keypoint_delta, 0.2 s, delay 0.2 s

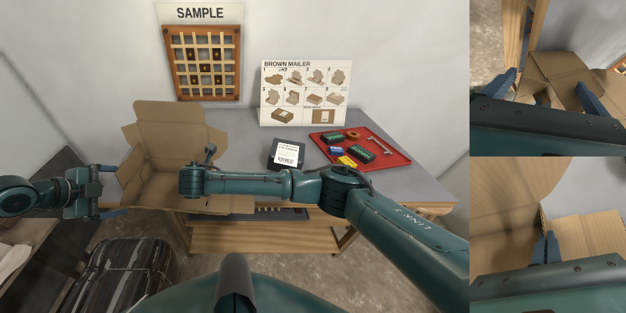R -79 457 399, 6 73 68, 100 0 -8, 2. L -323 420 321, 40 70 59, -13 -59 80, 107. Base. Head 0 42. Camera 1351, 0 67 74, 100 0 0

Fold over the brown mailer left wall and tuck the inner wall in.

R501504503505503496496503497 L505497507501514481492486522 B500500500
